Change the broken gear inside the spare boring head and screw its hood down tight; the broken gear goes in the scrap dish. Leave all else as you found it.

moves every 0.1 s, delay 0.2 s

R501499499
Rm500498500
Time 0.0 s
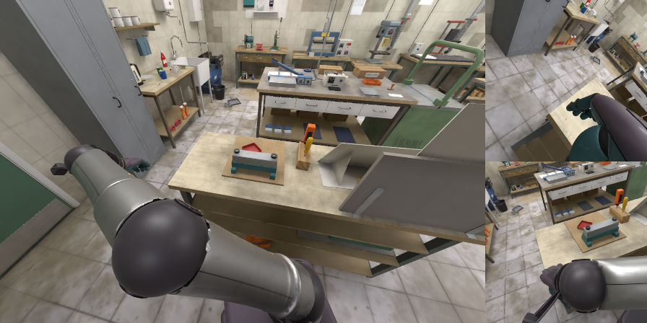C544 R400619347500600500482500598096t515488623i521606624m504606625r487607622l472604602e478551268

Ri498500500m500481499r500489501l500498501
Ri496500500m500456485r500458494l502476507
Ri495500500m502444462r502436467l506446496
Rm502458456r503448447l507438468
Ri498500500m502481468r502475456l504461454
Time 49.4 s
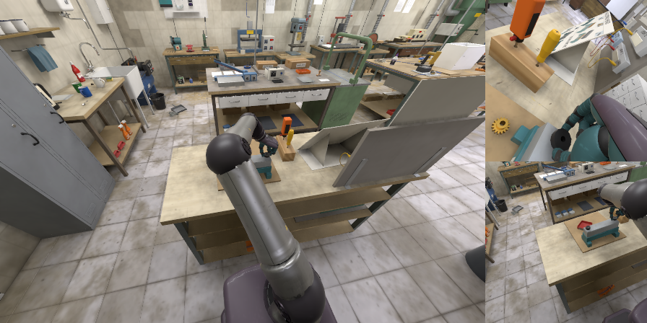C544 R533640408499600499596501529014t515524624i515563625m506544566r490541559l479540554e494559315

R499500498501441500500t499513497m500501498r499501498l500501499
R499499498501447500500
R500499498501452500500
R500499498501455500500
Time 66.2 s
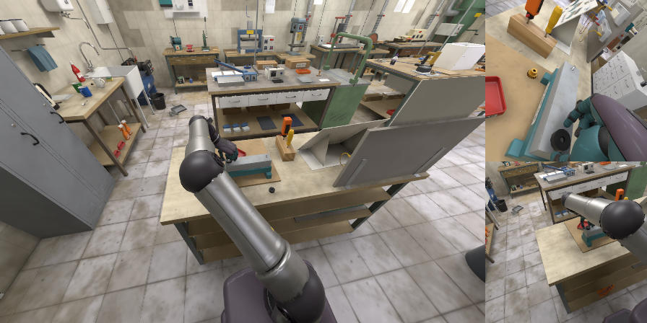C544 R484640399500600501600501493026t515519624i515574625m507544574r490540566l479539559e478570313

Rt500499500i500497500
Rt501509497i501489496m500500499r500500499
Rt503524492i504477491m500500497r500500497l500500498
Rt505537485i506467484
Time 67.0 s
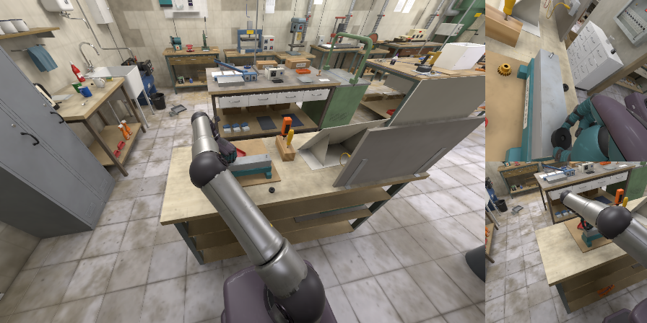C544 R484641398500600500594500465013t515526624i516565625m507544571r490540563l479539557e479578321

R501499499501487500500t502521493i503480493m500500497r500500497l500500498
R501499499501478501500t502519494i503482494m500500497l500500498
R502499500501462501500t501518495i502483495m500500497r500501497l500500498
R502498500500446500500t501516496i503484495m500500497l500501498
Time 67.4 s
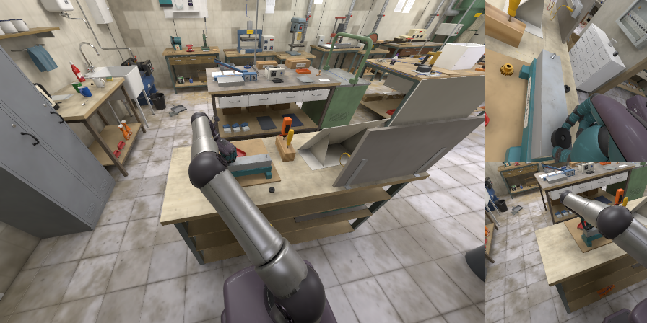C544 R484641398500600500595500470014t516526624i516565625m507544567r490540560l479540554e479577319

R501498500500433500500i502484495
R501499500501427499500t501515496i502485495m500501498r500501499l500501499
R500499500501425500500i502486496l500501499
R500499500501425500500t500515496r499501499
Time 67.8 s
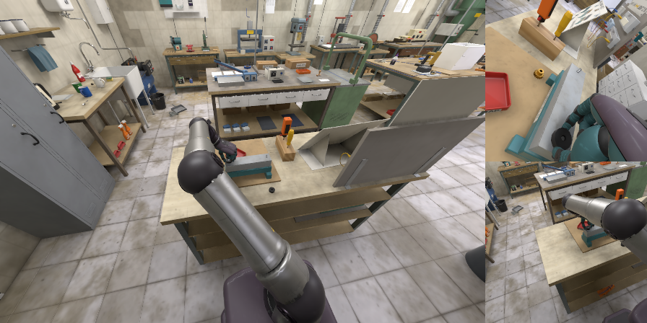C544 R484641399499600499598501521014t516525624i515565625m507544564r490541557l479540552e479565308

R499499499501428500500r499501499
R499499499501433500500
R499499499501439501500r500501499
R499499499501446501500
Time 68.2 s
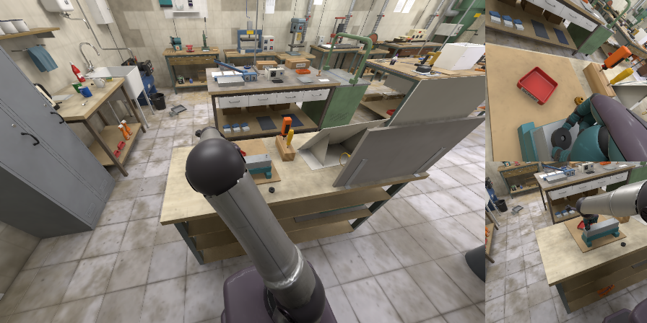C544 R484641399500600498550501586015t516525624i515565625m507545563r490542556l478541551e491549298

R500499499501452501500t499514497
R500499498501455501500r500501500
R500499498501456501500
R500499499500456502500
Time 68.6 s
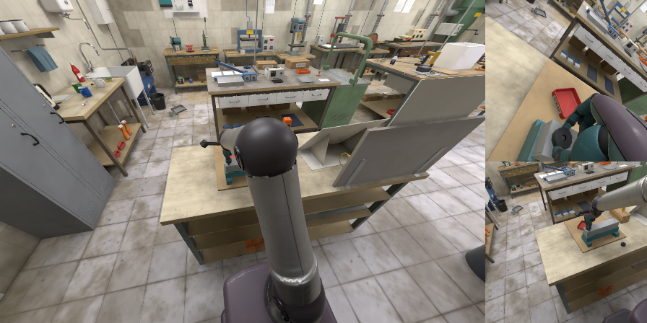C544 R483641399501600499488501599014t516526624i515566625m507545563r490543556l478541551e512542301

R500499499500455502500
R500499499499451502500e565526536
R500499498499442502500
R500498498499434502500
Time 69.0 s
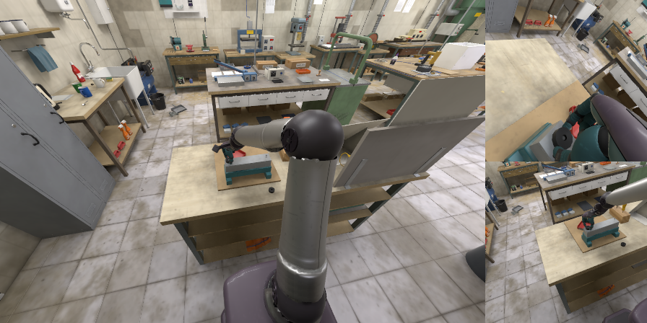C544 R483641399502600500443501582014t515526624i515566625m507545563r490543556l478541551e533544309

R500498498499428502500
R501498499498425502500
R501498498498425502500
R501499498498429502500
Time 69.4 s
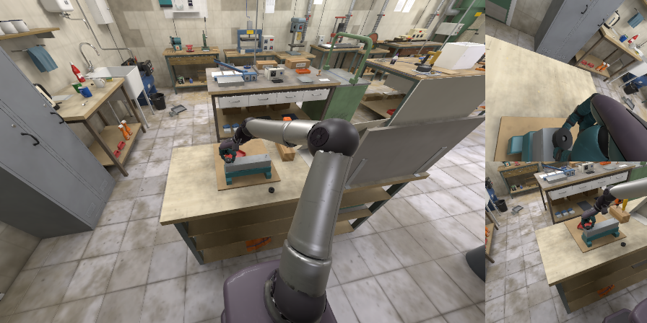C544 R482641399502600501404502527015t514526624i515566625m507545563r490543556l478541551e550557323

R502499498498441501500
R502499498498455501500
R502499498498471500500
R502499498499484500500t500509498i501492498
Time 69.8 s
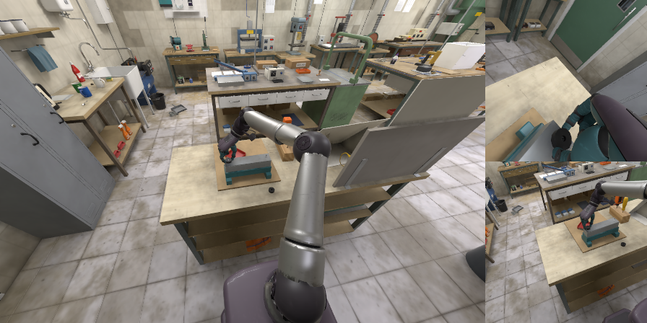C544 R482641398500600501413501450015t515525625i515565625m507545563r490543556l478541551e547575338

R501499498499495500500t500502500i500499500
R501498498499506500500t500498500i500502500
R501497499499517500500t500496500i500504500
R501496499500531500500t500494500i500508500m500500502r500499501l500499501
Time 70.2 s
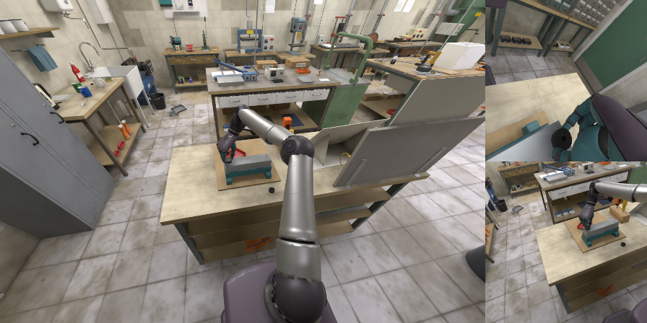C544 R483641398499600501428500430016t515525625i515566625m507545563r490543556l478541551e542581343

R501494500500548500500m500499505r500500503l501498503
R501494500500563500500t500498500m500499506r500499504l501498505
R501494500500572500500m499500506r500497505
R501495499500575501500m499500506r500498506
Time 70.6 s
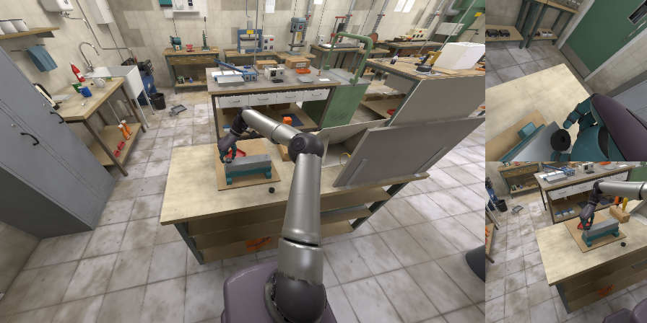C544 R482640398500600500412500453025t515519625i515573625m507545565r490542557l478540552e548575338

R502497499500576501500m500499505r500500504l500500502
R503497500501573501500r500501503
R503497500501565501500m500500502r500500502l500500502
R502496500502557501500
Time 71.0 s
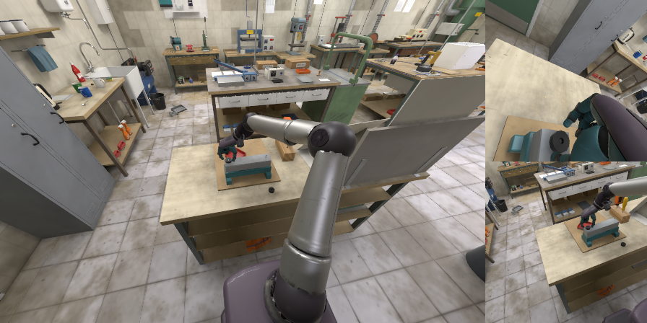C544 R482639399501600499405501531025t515519625i515574625m506544572r490540564l479539556e550556322

R502496500502551500500l500500502
R502496500501547500500
R501496500501545500500
R501496501501544500500
